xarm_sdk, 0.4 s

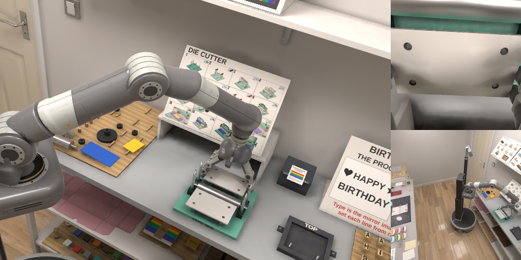R 729 -110 66, -1 0 -100, -60 80 1, 151, tips 0 -89 176, 30 86 179, 0 86 179, -30 85 179. Camera 45 -854 1011, 45 66 -60, 88 -46 15
arm.set_servo_cartesian([728.9, -109.7, 66.1, 179.6, -0.2, -143.2])
arm.set_gripper_position(844)
arm.move_thumb(0.0, -89.0, 176.4)
arm.move_index(30.3, 85.6, 178.7)
arm.move_middle(0.0, 85.5, 178.7)
arm.move_ring(-30.3, 85.2, 178.6)

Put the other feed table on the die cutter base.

arm.set_servo_cartesian([729.0, -109.8, 63.8, 179.7, -0.2, -143.2])
arm.set_gripper_position(850)
arm.move_thumb(0.0, -91.5, 176.1)
arm.move_index(30.3, 88.4, 178.5)
arm.move_middle(0.0, 88.3, 178.6)
arm.move_ring(-30.3, 88.1, 178.4)
